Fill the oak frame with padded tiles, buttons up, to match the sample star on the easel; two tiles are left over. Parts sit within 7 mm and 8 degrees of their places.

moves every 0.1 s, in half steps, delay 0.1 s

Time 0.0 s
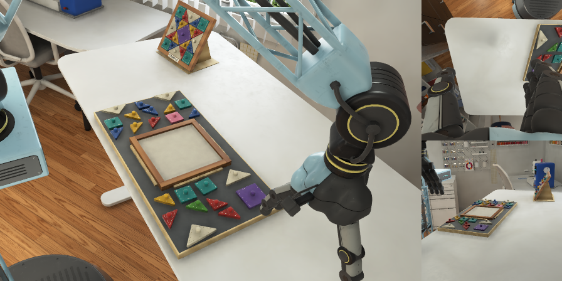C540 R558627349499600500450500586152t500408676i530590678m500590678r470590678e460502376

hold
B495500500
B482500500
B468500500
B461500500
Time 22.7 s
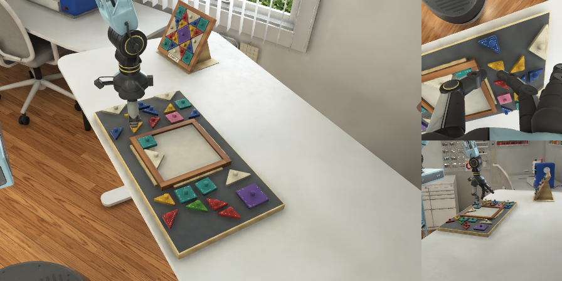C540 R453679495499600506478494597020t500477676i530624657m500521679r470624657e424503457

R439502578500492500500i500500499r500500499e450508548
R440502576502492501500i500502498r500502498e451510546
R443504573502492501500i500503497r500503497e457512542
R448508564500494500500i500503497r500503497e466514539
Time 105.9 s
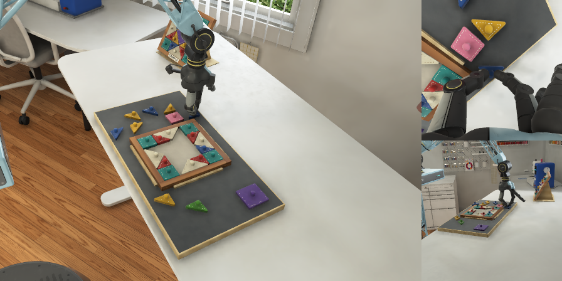C540 R504688521502600506528494596008t500483677i530625656m500515679r470620661e441530476

R499498502i500493506r500499500
R498480499i500493505
R496460492500498500500i500493505r500501499
R489450462i500493505r500503498
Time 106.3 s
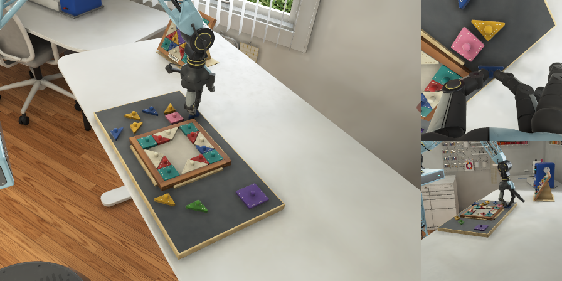C540 R504685521502600506527494596008t500482676i530617663m500514678r470614666e440527474

R479454430500498500500
R472470409500496500500
R469488399e495454449
R469502399499498502500e501464451
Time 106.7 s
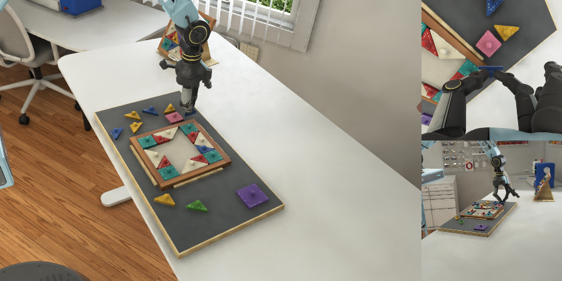C540 R499677505502600506525493597008t500482676i530612667m500513678r470616664e437515463

R471508406499498502500
R480518433
R490526464498498499500
R495520490
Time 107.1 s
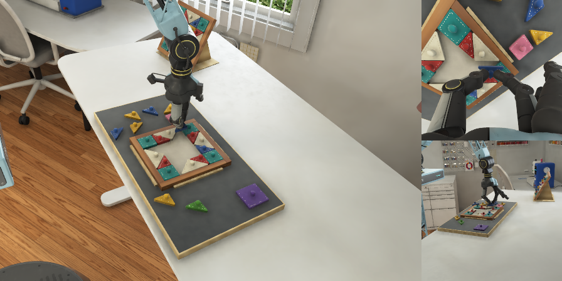C540 R494679489502600507524493597008t500482676i530611667m500513678r470617664e439511456

hold
hold
hold
R500510500
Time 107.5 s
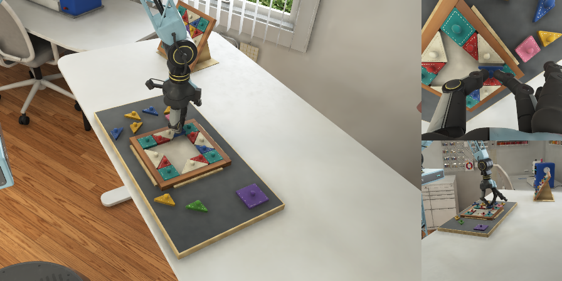C540 R493681488502600506523494597008t500482676i530611667m500513678r470617664e440512456

R500518500
R501518503
R500514504
R497508507
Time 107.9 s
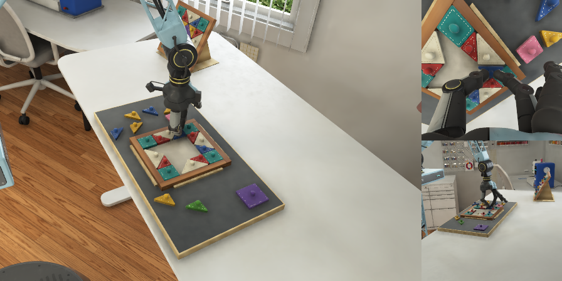C540 R493684488502600506523494597008t500482676i530611667m500513678r470617664e442514457

R497504507
hold
R499502502
hold
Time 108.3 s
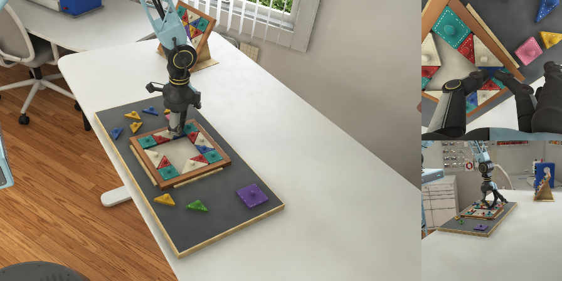C540 R493685489502600506523494597008t500482676i530611667m500513678r470617664e442515459

hold
R500500500t500502499m500498499
Rt500501500m500500501
Rt500499500m500501500
hold
R500498500t500498500m500501500
R500496500t500498500m500502500
R498484499500498500500t500495500m500505500
R489474500500494500500t500497500i500505496m500506500r500503497
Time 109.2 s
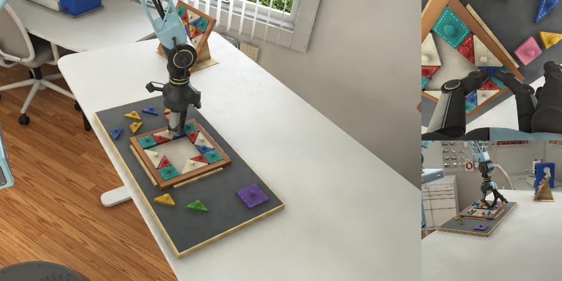C540 R493685489502600506523494597013t500480676i530611667m500516679r470617664e441514458

R460474498500484500500i500509493m500504500r500506495
R430482498500474500500i500510492r500505496
R415490498500468500500i500508494
R407496497499466502500i500505496r500505496
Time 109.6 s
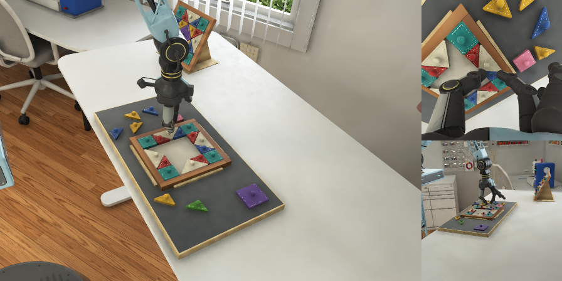C540 R482680489501600506509494599020t500477676i530620660m500520679r470620661e435508454

R407500497499466502500
R407500497500466500500i500501499r500503497
R405500497500466500500r500503497
R408502496500466500500
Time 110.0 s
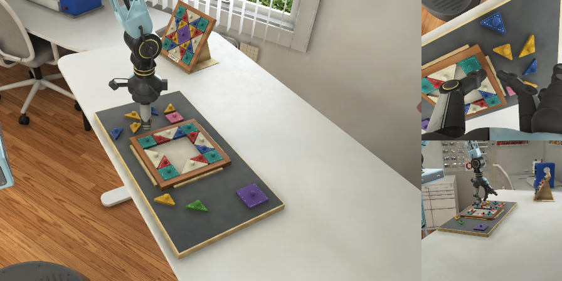C540 R465680489500600506486494599020t500477676i530624657m500520679r470622659e431504453

R412506497499468502500r500504496
R420510498499470502500
R443516498499478502500
R468522499500486500500
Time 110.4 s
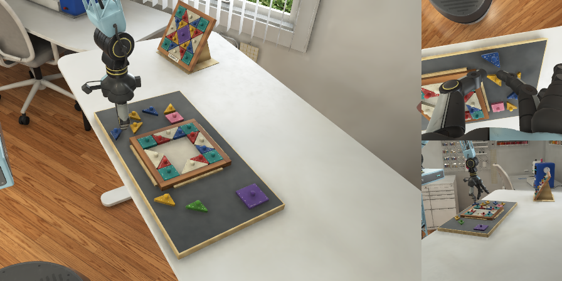C540 R445681488498600506462494592020t500477676i530624657m500520679r470622660e425502454

R487516500
R496506499499498502500
Rr500505496
hold
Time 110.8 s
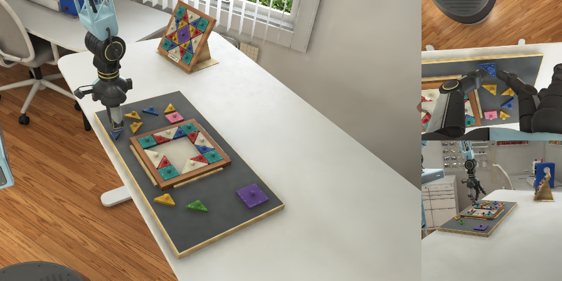C540 R441684488498600505456494590020t500477676i530624657m500520679r470622660e426503457

R502502501r500502498
R500510500
R499518497
R499520497
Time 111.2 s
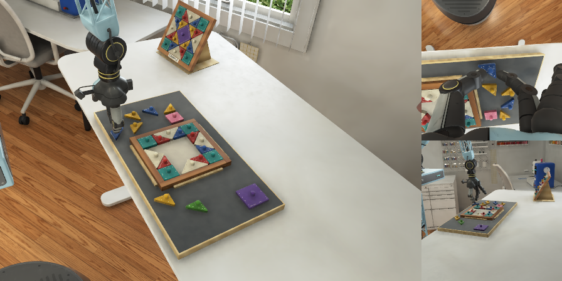C540 R441685488497600505456494590020t500477676i530624657m500520679r470625657e427504457

R499514497
R500506500
hold
hold
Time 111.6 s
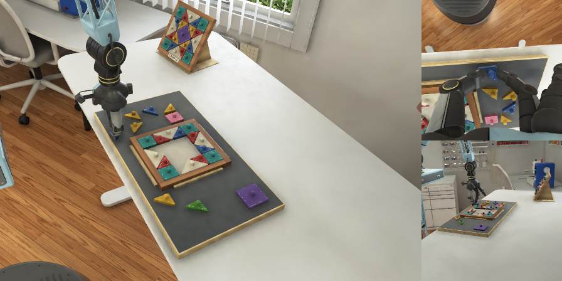C540 R441688487497600505456494590020t500477676i530624657m500520679r470625657e429506459

Rt500501500m500497499
Rt500504500m500494499
Rm500494500
Rt500504500m500495500
Rt500504500m500495500
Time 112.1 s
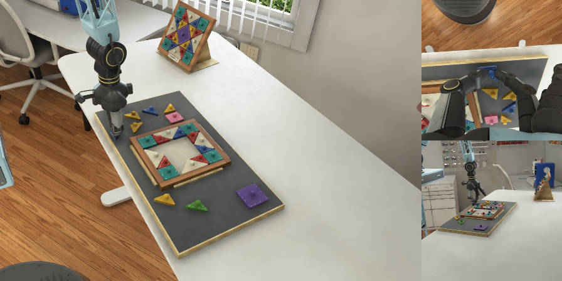C540 R441688488497600505456494590013t500480676i530624657m500516678r470625657e429506459

Rt500504500m500499500
Rt500501500m500497499
Rt500501499i500496504m500495498r500495504
R500498500i500494505r500493506
R501482498t500503499i500493506m500494498r500493506
R504464495i500495504r500492506
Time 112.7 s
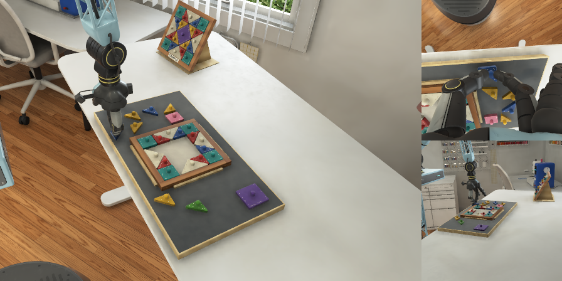C540 R441687488497600505456494590009t500481676i530620661m500513678r470620661e428505458

R526454482i500494504e482468461
R551456466500502500500
R572470454i500496503r500497502
R584486446500502500500
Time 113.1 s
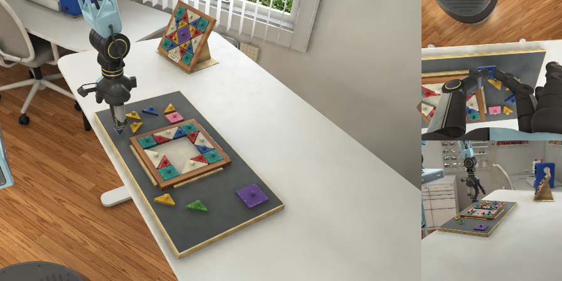C540 R446679484497600506457494590008t500482676i530613666m500513678r470613666e426500450

R587496445i500498502r500498502
R587498445
R585500444500502500500
R585500444i500501499r500500499
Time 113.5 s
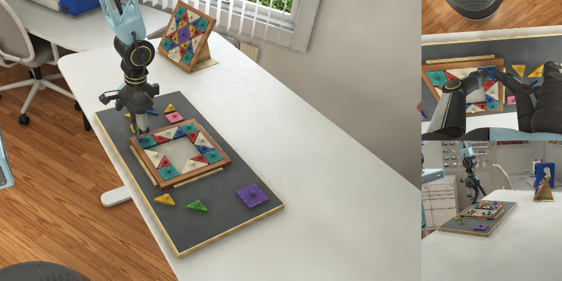C540 R465677472497600506457493590008t500482676i530612668m500513678r470612667e436500439

R587502445498502499500
R586502447499502497500i500501499r500500499e535512470
R582504447i500499500e535514470
R574508451500502500500
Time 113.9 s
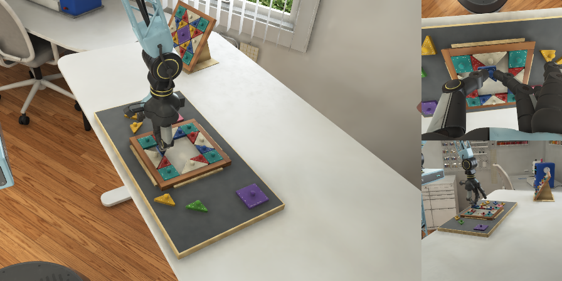C540 R485677459497600506459494591008t500482676i530612667m500513678r470611667e447503428

R551518466
R527524484499502497500
R508518496
hold
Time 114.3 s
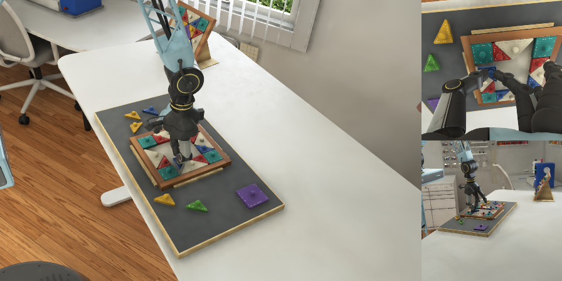C540 R495681452497600506460494591008t500482676i530611667m500513678r470611667e453507426

hold
hold
R498508499500498500500
R496514499500496500500
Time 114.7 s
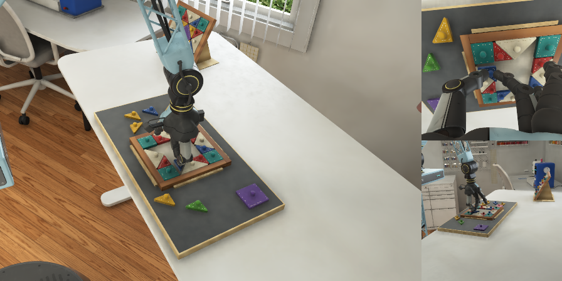C540 R495681452498600505460494591008t500482676i530611667m500513678r470611667e453507426

R499516497
R500512496
R500508494
R500506494
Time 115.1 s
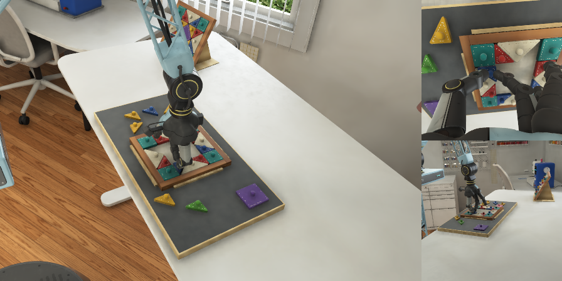C540 R495685452498600505458494591008t500482676i530611667m500513678r470611667e455509426

hold
R501500498
hold
hold
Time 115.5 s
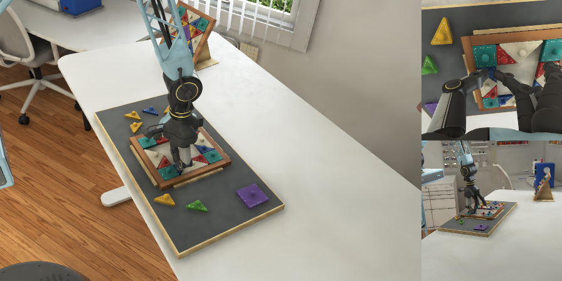C540 R495685451498600505458494591008t500482676i530611667m500513678r470611667e456510425

Rt500502499m500497499r500500501
Rt500501500m500499500r500500501
Rt500499500m500501500r500499500
R500498500r500499500
Rt500499500m500501500
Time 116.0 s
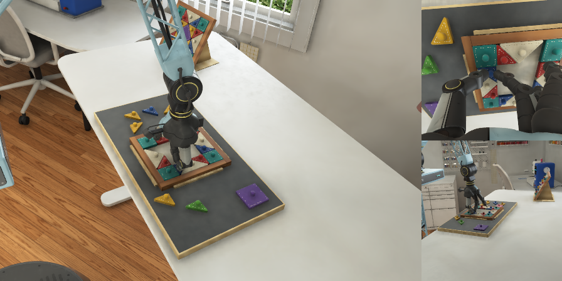C540 R495685451498600505458494591009t500482676i530611667m500514678r470610668e456510425

R499496502t500499500m500501500
R497484503500498500500t500497500m500503500
R494472511500496500500t500496500i500505497m500506500r500505497
R484474537500488500500t500497500i500509494r500510493
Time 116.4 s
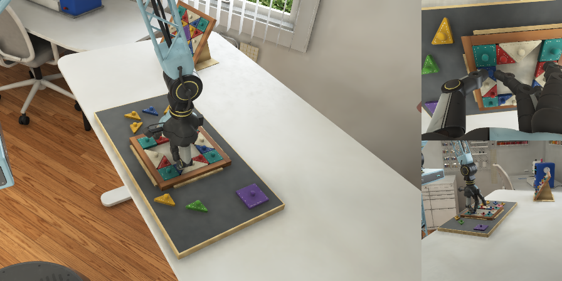C540 R494683451498600505457494590014t500479676i530611667m500516678r470610667e453507425

R473484567500480500500i500510493r500510493
R466492586500476500500i500508494r500508493
R462496590500474500500i500505496r500505496
R462498590500474500500r500504497e480506554
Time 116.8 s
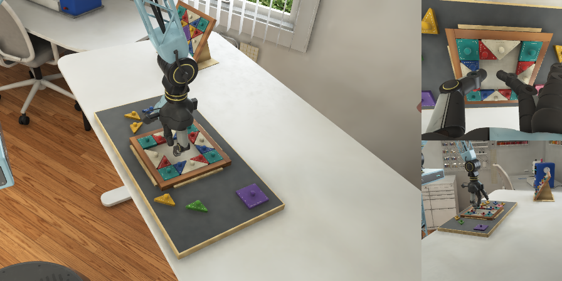C540 R488680466497600505444494583020t500477676i530623659m500521678r470621659e449507433

R461500592500474500500e480508552
R461500592500474500500i500501499e484510549
R462500590502474501500e484510548
R463500589502474501500
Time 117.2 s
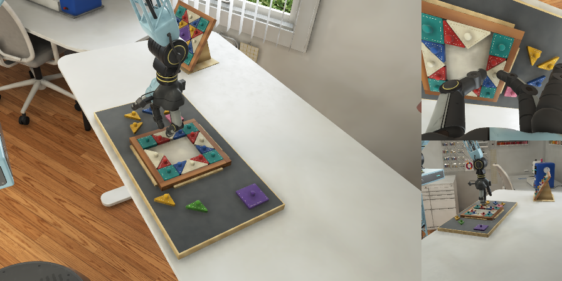C540 R480679486496600504429494570020t500477676i530624658m500521678r470625657e444508445

R462500590500474500500
R462500590500474500500
R462500590500474500500
R464504585502476501500
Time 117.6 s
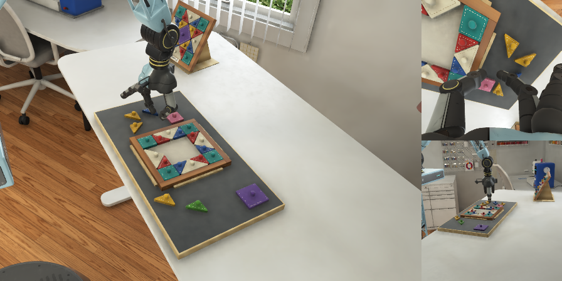C540 R473679503495600503418494557020t500477676i530624657m500521678r470625657e442511453

R467510577502478501500
R477518556500484500500
R488522532500490500500
R496514511
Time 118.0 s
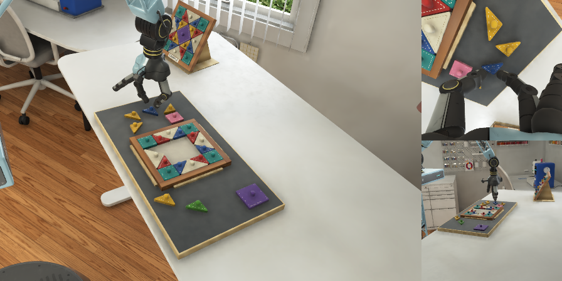C540 R466682520495600502409494542020t500477676i530624657m500521678r470625657e441517463

hold
hold
hold
R500512496
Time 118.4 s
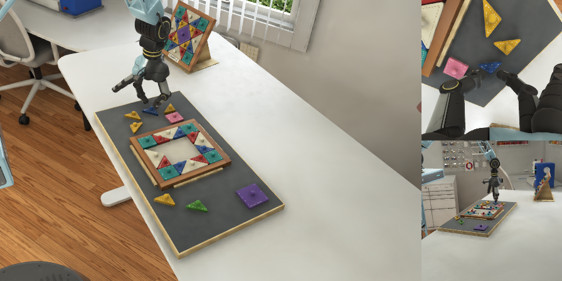C540 R466684521494600502409494541020t500477676i530624657m500521678r470625657e441517463

R498524493
R500522496
R501514498
R498506499
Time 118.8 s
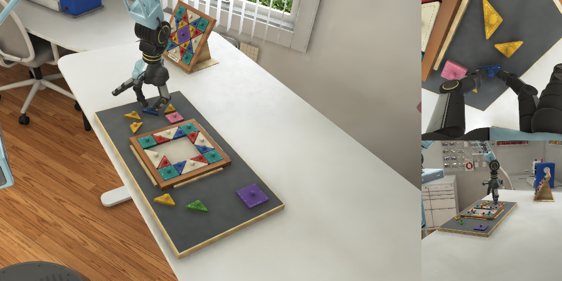C540 R466687520494600502409494541020t500477676i530624657m500521678r470625657e442520464

hold
R500502500
hold
hold
hold
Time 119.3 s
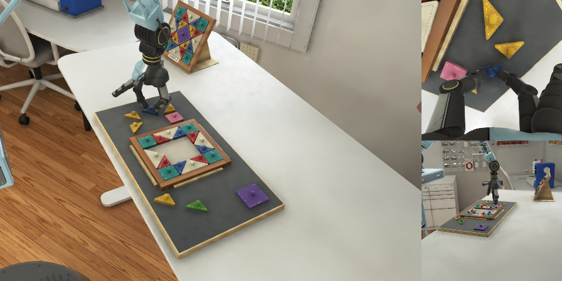C540 R466688520495600502409494541020t500478676i530624657m500521678r470625657e442520465

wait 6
Rt500499501
hold
hold
hold
Rt500498501
Rt500501500m500498499
Rt500505500m500494500
hold
Rt500505500m500495500
Rt500505500m500494500
Rt500501500m500494500
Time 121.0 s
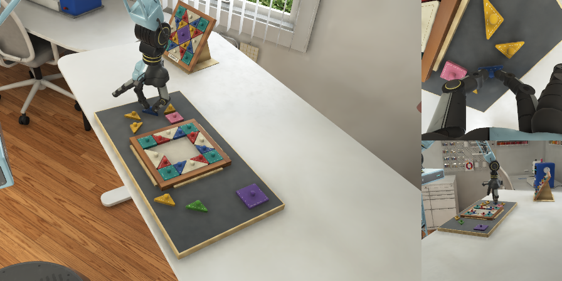C540 R466688520495600502409494541009t500483676i530624657m500515679r470625657e442520465

Rt500502499i500499501m500495498r500499501
Ri500496504r500496503
R500500500i500495505r500495505
R500484500t500503499i500495504r500495504
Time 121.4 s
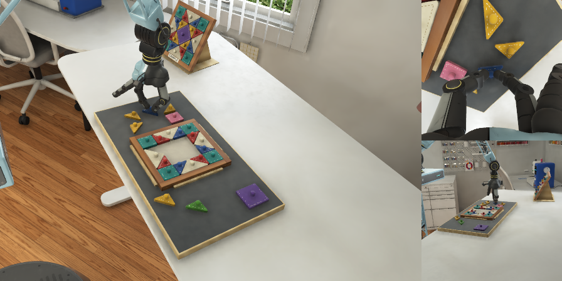C540 R466688520494600502409494541008t500482676i530621660m500514678r470621660e442520465

R500464496t500504499i500496503m500495498r500493505
R504450472500498500500i500496503r500494505e485462465
R512448445i500495504r500494504e487454448
R519462420500498500500e500460438
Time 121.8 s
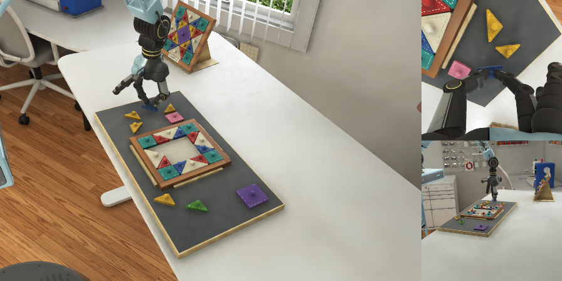C540 R467679514495600502409494540008t500483676i530616665m500514678r470614666e439512457

R522482406500496500500e510468438
R522494401i500499500r500499501e515476442
R522498401e516480444
R522500400500498500500i500499500e516484444
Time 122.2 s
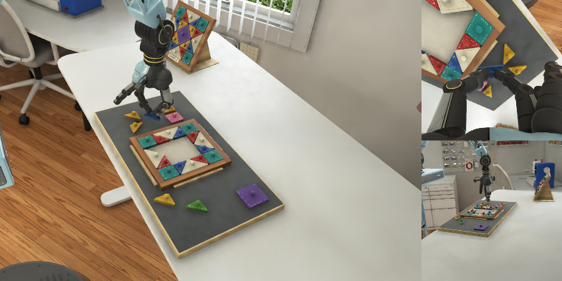C540 R471676493495600503408494538008t500483676i530612666m500514678r470611667e442506444

R522502400500496500500i500498501e516486444
R521506403e518490447
R520510411497498501500e517496453
R513520441e520506475
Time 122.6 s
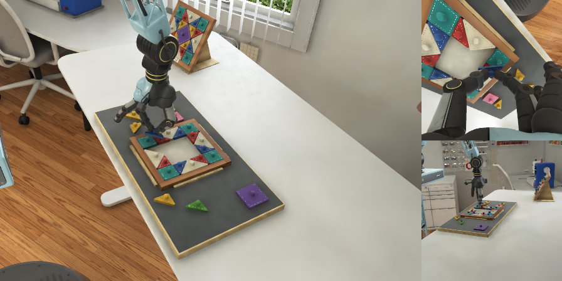C540 R475677475494600503407494536008t500483676i530611667m500514678r470611668e445504435

R506528472e521516501
R500524494
R500510500
hold
